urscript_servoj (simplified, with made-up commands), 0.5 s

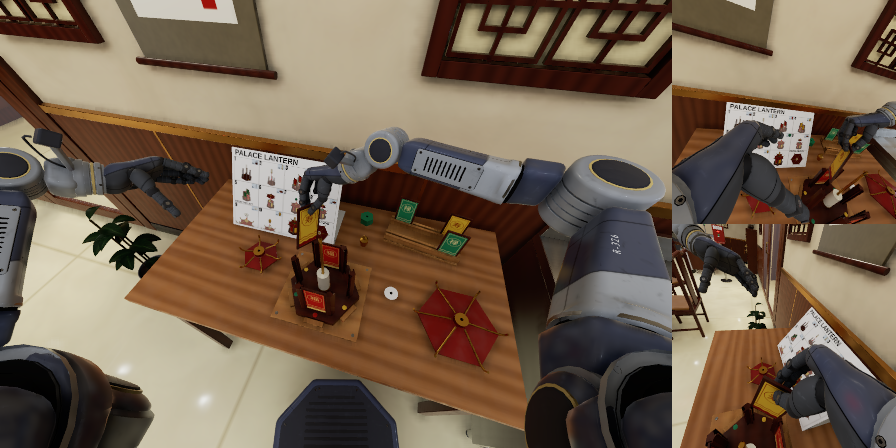R joints 25 91 -93 82 109 -44 15, 507 71 325, -30 35 -89, 73 68 2, 0, tips 15 37 124, 24 53 125, 6 52 125, -10 43 55, -22 42 51. L joints 76 67 -59 80 111 -81 8, 490 324 389, -11 -78 -62, -99 14 0, 96, tips 15 12 123, 21 -106 124, 4 -106 125, -13 -107 122, -28 -104 102. Torso joints 645. Base. Camera 111 2 742, 64 0 -77, 1 -100 0
right: servoj([0.4285, 1.5955, -1.6199, 1.4235, 1.9072, -0.7641, 0.2639])
right: rq_move(254)
right: set_thumb([0.015, 0.037, 0.124])
right: set_index([0.024, 0.053, 0.125])
right: set_middle([0.006, 0.052, 0.125])
right: set_ring([-0.010, 0.043, 0.055])
right: set_little([-0.022, 0.042, 0.051])
left: servoj([1.3316, 1.1641, -1.0213, 1.3887, 1.9403, -1.4189, 0.1382])
left: rq_move(0)
left: set_thumb([0.015, 0.012, 0.123])
left: set_index([0.021, -0.106, 0.124])
left: set_middle([0.004, -0.106, 0.125])
left: set_ring([-0.013, -0.107, 0.122])
left: set_little([-0.028, -0.104, 0.102])
set_torso([0.645])
set_base([0.000, 0.000, 0.0000])

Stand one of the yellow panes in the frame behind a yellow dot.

right: servoj([0.4050, 1.5717, -1.6314, 1.4111, 1.9116, -0.7493, 0.2346])
right: set_thumb([0.016, 0.050, 0.120])
right: set_index([0.023, 0.048, 0.123])
right: set_middle([0.006, 0.046, 0.122])
right: set_little([-0.022, 0.042, 0.050])
left: servoj([1.3300, 1.1722, -1.0165, 1.3885, 1.9447, -1.4217, 0.1452])
set_torso([0.641])
set_base([0.000, 0.000, 0.0001])
